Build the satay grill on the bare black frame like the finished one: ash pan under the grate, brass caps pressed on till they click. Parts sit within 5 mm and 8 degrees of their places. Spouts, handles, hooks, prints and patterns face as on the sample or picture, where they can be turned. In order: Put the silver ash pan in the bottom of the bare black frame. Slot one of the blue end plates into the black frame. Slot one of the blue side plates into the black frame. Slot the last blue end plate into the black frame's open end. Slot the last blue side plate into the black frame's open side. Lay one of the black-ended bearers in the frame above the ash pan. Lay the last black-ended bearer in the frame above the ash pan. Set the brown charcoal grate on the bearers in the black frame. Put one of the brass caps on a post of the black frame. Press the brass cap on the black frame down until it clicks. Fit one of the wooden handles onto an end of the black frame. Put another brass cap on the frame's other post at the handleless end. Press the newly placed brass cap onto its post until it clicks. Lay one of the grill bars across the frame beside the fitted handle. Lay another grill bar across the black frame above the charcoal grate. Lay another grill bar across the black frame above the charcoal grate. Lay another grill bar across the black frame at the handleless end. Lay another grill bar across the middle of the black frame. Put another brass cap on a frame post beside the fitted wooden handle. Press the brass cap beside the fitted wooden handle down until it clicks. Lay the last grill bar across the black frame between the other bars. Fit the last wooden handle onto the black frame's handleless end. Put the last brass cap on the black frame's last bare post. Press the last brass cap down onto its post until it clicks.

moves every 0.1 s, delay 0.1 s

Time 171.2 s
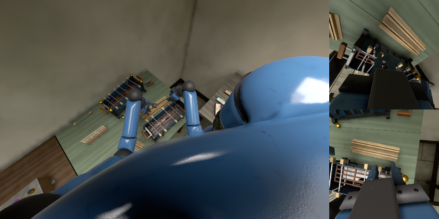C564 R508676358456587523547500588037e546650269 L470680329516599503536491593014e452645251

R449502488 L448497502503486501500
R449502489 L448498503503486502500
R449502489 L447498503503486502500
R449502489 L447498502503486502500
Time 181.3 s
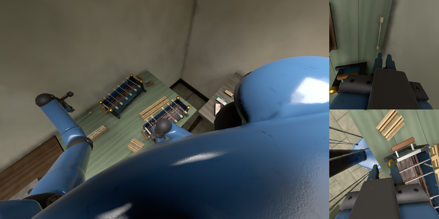C564 R487684282475596490455498589035e571646256 L337676333475594523431466564014e407629263

hold
R500515500
L499501502
hold
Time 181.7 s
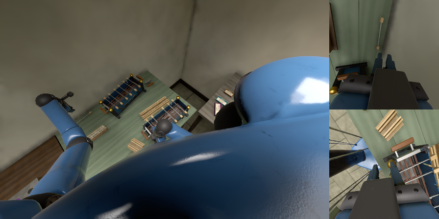C564 R487684282474596491455496589035e572645256 L337676333475594523431466564014e407629263

R500514500
R500507500
R499500500
R499496501
R498494503
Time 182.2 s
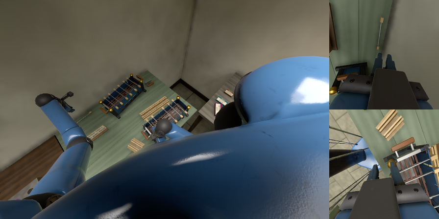C564 R487683282476597490455498589035e572645256 L337676333475594523431466564014e408629263

R495495509
R492499515
R494505511
R497509504
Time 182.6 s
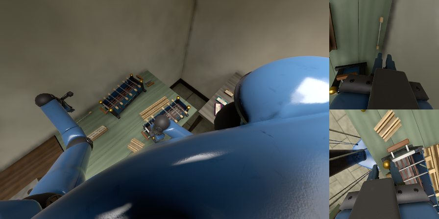C564 R485682286476596488455500589035e567647256 L337675333475594523431466564014e407629263

R500511500
R501511499
hold
R500501500
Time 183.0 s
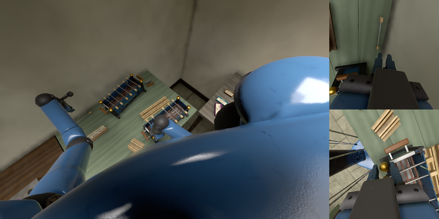C564 R484687286477597488455500589035e567647256 L337676332475594523431466564014e408629262

hold
R500500500500500500465
R500500500
hold
